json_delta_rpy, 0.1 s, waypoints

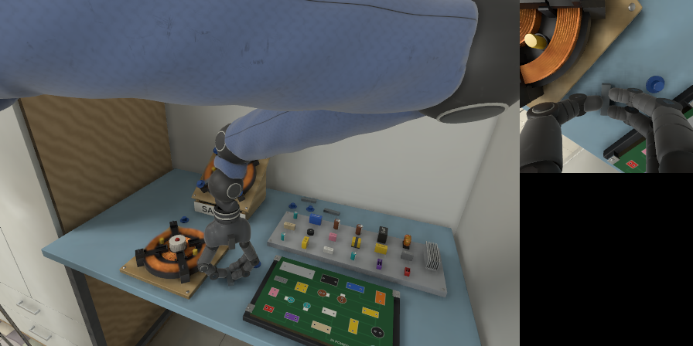R 532 -326 12, 0 0 -100, 77 -64 0, 7, tips 0 -17 159, 15 13 161, -15 13 160. Base. Camera 87 -697 583, 76 48 -44, 54 -84 1

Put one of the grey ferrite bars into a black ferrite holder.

{"arm": {"position": {"x": -0.3, "y": 0.5, "z": 10.4}, "rotation": {"roll": -0.3, "pitch": 0.0, "yaw": 0.5}, "grip": 0.00, "thumb": {"thumb_x": 0.0, "thumb_y": 5.6, "thumb_z": -3.3}, "index": {"index_x": 0.0, "index_y": -4.2, "index_z": -2.6}, "middle": {"middle_x": 0.0, "middle_y": -4.2, "middle_z": -2.6}}, "base": {"forward": 0.1, "left": -0.2, "turn_left": 0.0}}
